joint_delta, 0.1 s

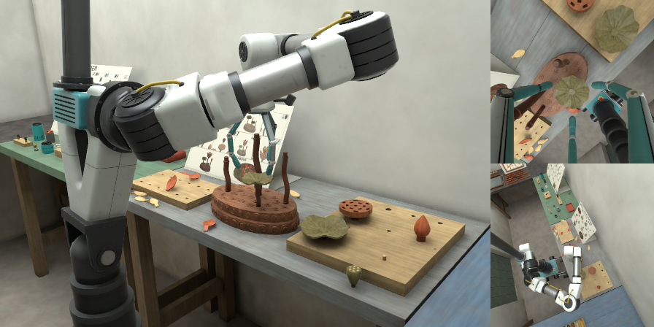R joints 122 43 -104 117 -74 82 57, 434 -83 182, 4 6 -100, -97 -24 -5, 92, tips 0 -53 199, 45 27 199, -45 27 199. Torso joints 249. Base. Camera -327 -885 543, 63 71 -31, 74 -67 -4

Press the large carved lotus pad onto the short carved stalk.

R550532511472553564491527t500484500i514508500m486508500
